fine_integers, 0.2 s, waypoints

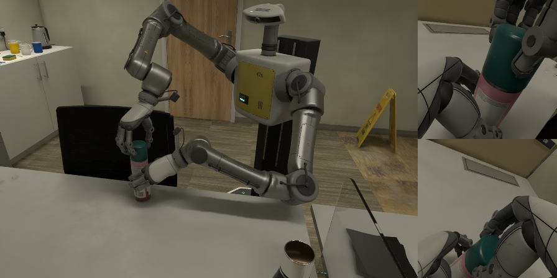R 696 81 204, -1 5 -100, 98 18 0, 46, tips 13 16 134, 25 74 135, 7 81 136, -11 76 131. L 698 69 91, 28 -73 -63, -93 -36 0, 49, tips 13 -17 134, 25 -80 135, 7 -83 135, -11 -81 131. Camera 981 834 638, -53 -71 -45, -81 59 3
69607,8082,20378,-19903,-23873,-493,4553,1292,1604,13390,2533,7433,13532,698,8122,13569,-1137,7615,13111,69776,6875,9139,20252,-13984,9734,4861,1301,-1663,13400,2482,-7979,13533,682,-8310,13487,-1108,-8102,13129

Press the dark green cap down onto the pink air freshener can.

69497,8082,19208,-19907,-23871,-480,3019,1293,5803,12185,2238,5326,12835,673,6809,13172,-1039,7086,13007,69730,6885,9197,20230,-13986,9747,3389,1601,-5763,12200,2272,-5708,12936,652,-7038,13180,-1072,-7406,13025
